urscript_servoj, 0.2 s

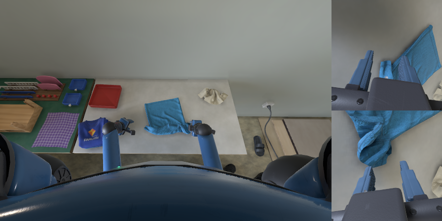R joints -6 -17 104 2 -59 -84, 427 -174 112, 46 7 -89, 89 -3 46, 46. L joints 15 -14 101 19 -63 37, 436 245 111, 46 -18 -87, 72 -49 48, 46. Torso joints 838. Base. Camera 94 0 964, 47 0 -88, 1 -100 0
servoj([-0.1025, -0.2929, 1.8109, 0.0290, -1.0378, -1.4622]) # right
rq_move(131) # right
servoj([0.2666, -0.2470, 1.7611, 0.3308, -1.1083, 0.6484]) # left
rq_move(131) # left
set_torso([0.838])
set_base([0.000, 0.000, 0.0000])

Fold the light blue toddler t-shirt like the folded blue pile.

servoj([-0.1264, -0.2751, 1.8271, 0.0111, -1.1069, -1.4333]) # right
rq_move(121) # right
servoj([0.2292, -0.2395, 1.7820, 0.2877, -1.1495, 0.5781]) # left
rq_move(123) # left
set_base([0.000, 0.000, 0.0001])
